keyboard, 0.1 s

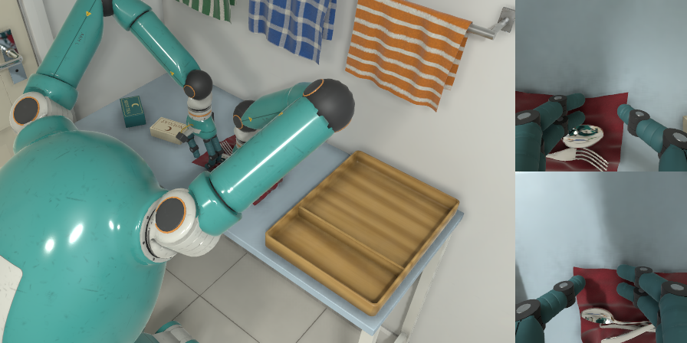R -16 940 943, -1 100 0, -75 -1 66, 35, tips 0 -27 146, 12 26 147, -12 25 147. L -139 939 1065, 0 100 0, -76 0 66, 36, tips 0 27 145, 12 -26 146, -12 -26 147. Base. Camera 966, 1 68 73, 100 -1 0

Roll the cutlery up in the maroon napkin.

R> f3 L> f3
